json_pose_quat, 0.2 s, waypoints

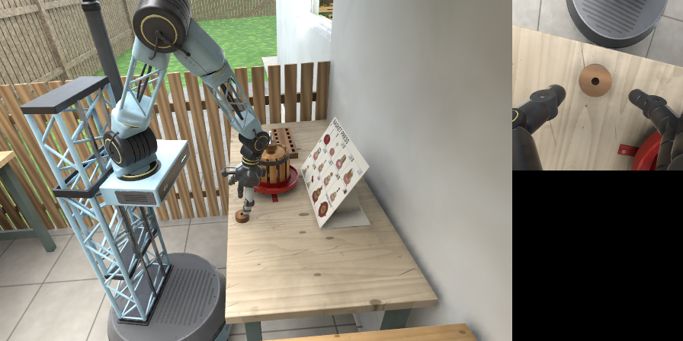R 433 26 82, -21 -4 -98, -35 94 3, 82, tips 0 -54 176, 30 119 162, 0 52 178, -30 125 156. Base. Camera 641 -891 829, -14 83 -54, 99 12 -6
{"arm": {"position": [0.433, 0.026, 0.082], "rotation": [0.106, 0.179, -0.978, 0.003], "gripper": 0.082, "thumb": [0.000, -0.054, 0.176], "index": [0.030, 0.119, 0.162], "middle": [0.000, 0.052, 0.178], "ring": [-0.030, 0.125, 0.156]}, "base": [0.000, 0.000, 0.000]}

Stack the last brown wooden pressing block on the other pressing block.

{"arm": {"position": [0.431, 0.026, 0.071], "gripper": 0.076, "thumb": [0.000, -0.050, 0.176], "index": [0.030, 0.125, 0.157], "middle": [0.000, 0.048, 0.178]}}
